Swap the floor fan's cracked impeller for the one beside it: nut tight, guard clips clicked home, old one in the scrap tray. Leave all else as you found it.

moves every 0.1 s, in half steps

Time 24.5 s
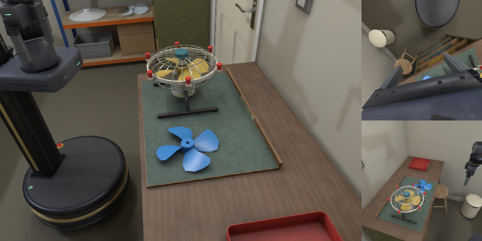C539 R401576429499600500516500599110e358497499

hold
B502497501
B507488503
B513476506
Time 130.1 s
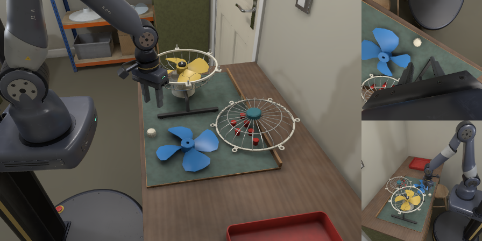C539 R474627437501600500419501559045e426501419

R532418558
R532418558
R530428559
R531444560
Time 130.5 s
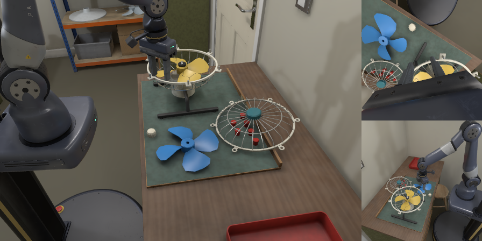C539 R481611450500600500420500559045e420499421

R538470573
R545490585
R548500590
R548498590
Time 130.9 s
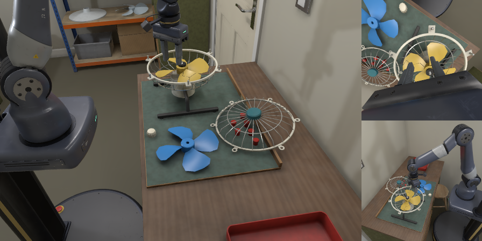C539 R491608468500600500420500559045e428503429

R542500580
R536502565
R522510540
R510516517
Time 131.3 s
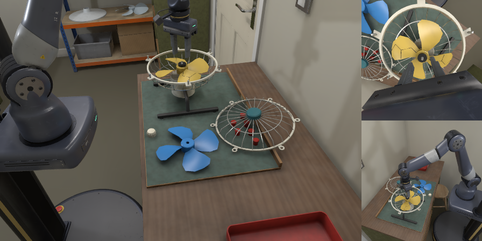C539 R498610481500600500420500559045e436510437

R502510503
R499502498
hold
hold
R498508497
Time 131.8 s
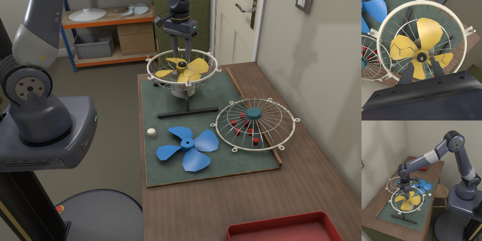C539 R498611481500600500420500559045e437510438

R499520498
R499530498
R499534498
R499528498
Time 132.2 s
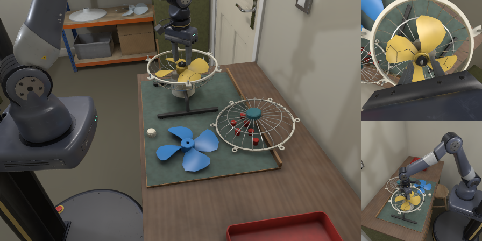C539 R498618481500600500420500559045e439512440

R497518499
R497508499
hold
R498498497
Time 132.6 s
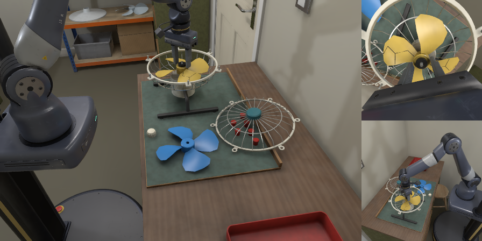C539 R498620481500600500420500559045e440513440

R498498497500500500460
R499498498500500500460
R499498498500500500461
hold
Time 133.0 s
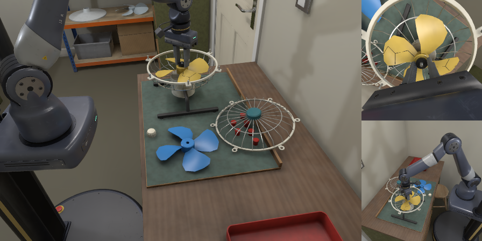C539 R498620481500600500420500559029e440513440

hold
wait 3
R499482498
R498464497
R497444495
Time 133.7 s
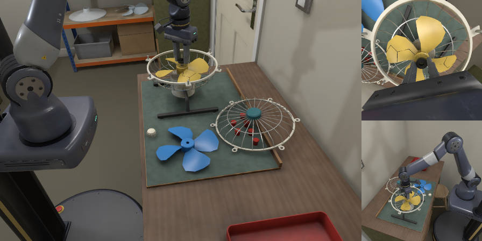C539 R498615481500600500420500559029e438512439

R493436488
R483454466
R472484442
R462508420
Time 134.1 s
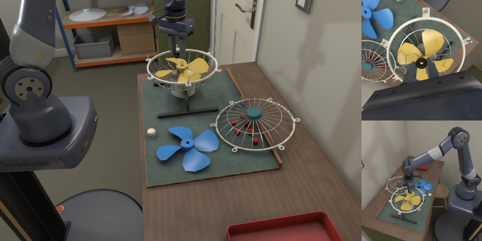C539 R494608472500600500420500559029e432506433

R454520409
R450524402
R452526403
R454536406
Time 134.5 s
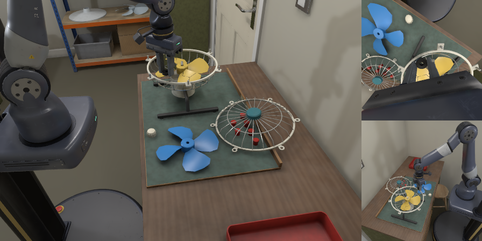C539 R484613452500600501420500559029e425501424

R458548413
R464564424
R470578439
R479592459
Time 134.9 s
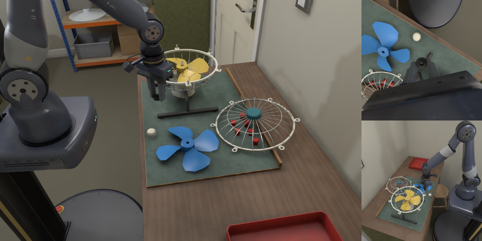C539 R476628437500600500420500559029e426501420

R489598476
R498598492
R499594498
R500578500
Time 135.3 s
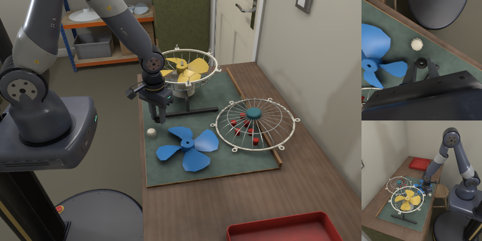C539 R475650435499600500419500559029e443510425

R499554498
R499534498
R499522498
R499510498
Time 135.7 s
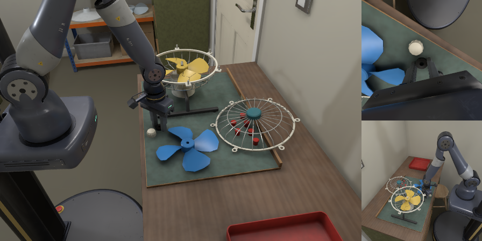C539 R476656435500600500419500559029e451516427

hold
hold
R499502498
R499500498500500500515
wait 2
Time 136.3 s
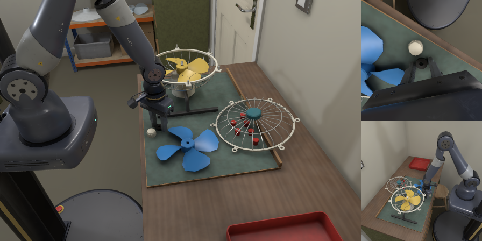C539 R475656435500600500419500559040e451516427

hold
R499496498
R499482498
R499464498
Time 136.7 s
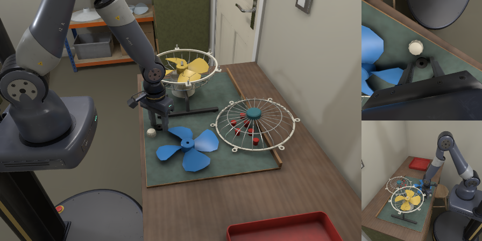C539 R476655435500600500419500559044e450515427

R499434498
R497408499500500500513
R498396501
R500398504500504500500
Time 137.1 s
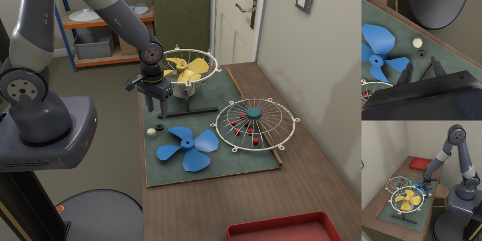C539 R476637435500600500419500559054e435505422

R509406520500516496500
R518418536499528494500
R523432545500534491500
R524444546500534491500
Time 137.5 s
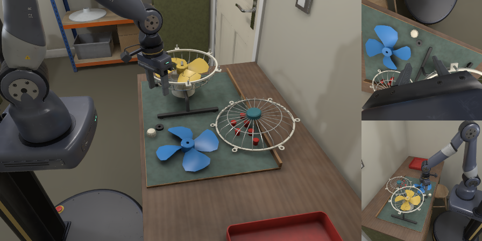C539 R479619442505600499431504573057e421499420

R524454546500536491500
R524462546501536490500
R524470546503536489500
R524478546503536489500
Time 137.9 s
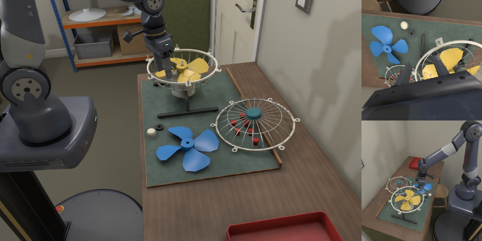C539 R484610453512599497454508588057e419499422

R524486546504536491500
R524490546504534491500
R525492545503536489500
R524496546505536488500
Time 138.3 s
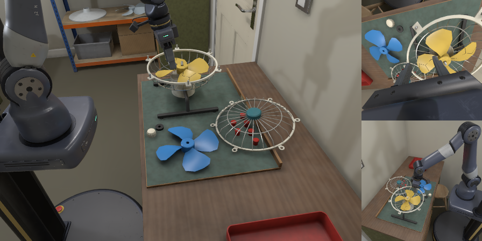C539 R490608463518598495479509597057e422501427

R524498546507536487500
R524498546508534489500
R524496546508534489500
R523498545508534489500
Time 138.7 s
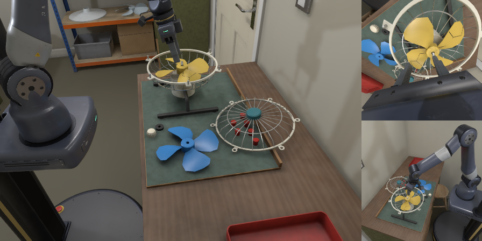C539 R495608474525597494506505600057e425503433

R520508539508530489500
R517518530507524492500
R509522516
R502520503501504497500
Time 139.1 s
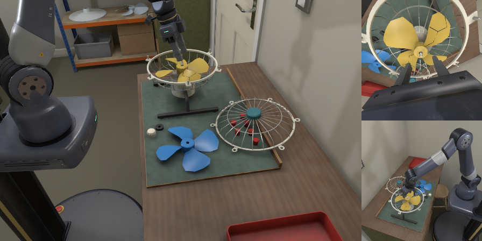C539 R498611481529595493524500597057e428506439

R499512498
R499504498
hold
hold
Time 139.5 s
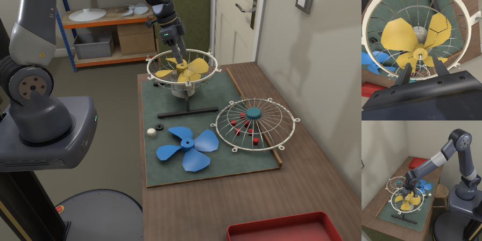C539 R499613481530595492524500597057e429507439

R498510497
R498522497
R501532497
R501536497
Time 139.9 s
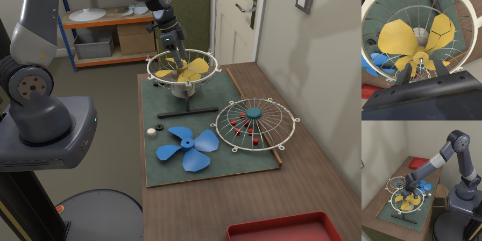C539 R499618481530595492524500597057e431508441

R499532498
R499520498
R499508498
hold
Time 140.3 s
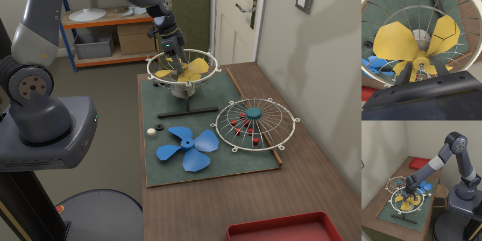C539 R499623481530595492524500597057e433510443

hold
R499498498500500500460
R499498498500500500460
R499498498500500500460
R498498497500500500460
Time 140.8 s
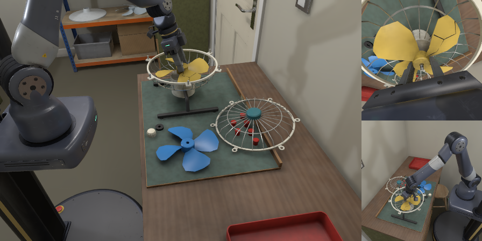C539 R499623481530595492524500597041e433510443

R498498497500500500490
R499498498500500500490
R499498498500500500490
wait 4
R499484498
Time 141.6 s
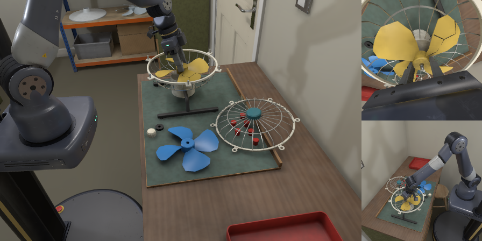C539 R499623481530595492524501597040e433510443

R499468498
R498454497
R498446497
R499438498
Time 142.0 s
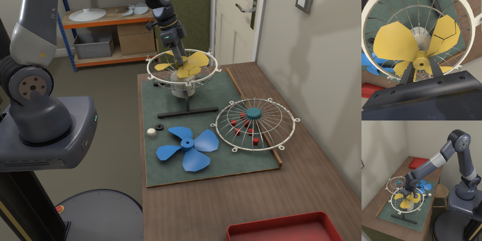C539 R499614481530595492524500597040e429507440

R500438496
R504450479
R511468457500502500500
R521484431503504501500
